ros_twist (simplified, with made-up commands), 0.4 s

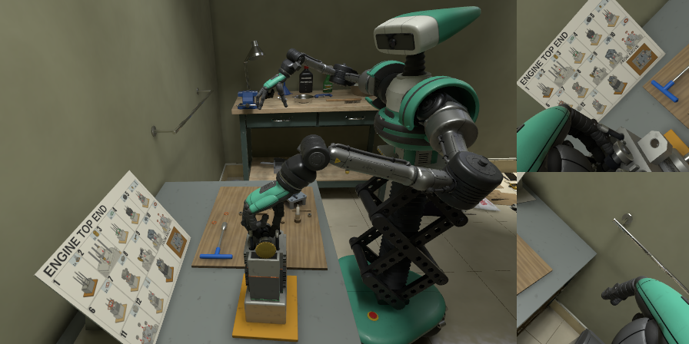R 508 -246 321, 0 1 -100, 98 17 1, 96, tips 15 -13 123, 23 104 125, 6 106 125, -10 40 66, -22 39 59. L 529 516 225, 0 7 -100, -99 11 1, 15, tips 15 -31 125, 24 -62 126, 6 -60 126, -10 -40 67, -21 -39 59. Base. Camera 504 1062 646, 5 -89 -44, -100 -4 -4

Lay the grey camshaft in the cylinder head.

right_twist: {linear: {x: 0.000, y: 0.000, z: 0.000}, angular: {x: 0.00, y: 0.00, z: 0.00}}
right_gripper: {position: 0.096}
right_thumb: {thumb_x: 0.000, thumb_y: 0.000, thumb_z: 0.000}
right_index: {index_x: 0.000, index_y: 0.000, index_z: 0.000}
right_middle: {middle_x: 0.000, middle_y: 0.000, middle_z: 0.000}
right_ring: {ring_x: 0.000, ring_y: 0.000, ring_z: 0.000}
right_little: {little_x: 0.000, little_y: 0.000, little_z: 0.000}
left_twist: {linear: {x: 0.000, y: 0.000, z: 0.000}, angular: {x: 0.00, y: 0.00, z: 0.00}}
left_gripper: {position: 0.000}
left_thumb: {thumb_x: 0.000, thumb_y: -0.011, thumb_z: 0.001}
left_index: {index_x: 0.000, index_y: -0.012, index_z: -0.002}
left_middle: {middle_x: 0.000, middle_y: 0.016, middle_z: -0.001}
left_ring: {ring_x: 0.000, ring_y: 0.000, ring_z: 0.000}
left_little: {little_x: 0.000, little_y: 0.000, little_z: 0.000}
cmd_vel: {linear: {x: 0.000, y: 0.000}, angular: {z: 0.000}}
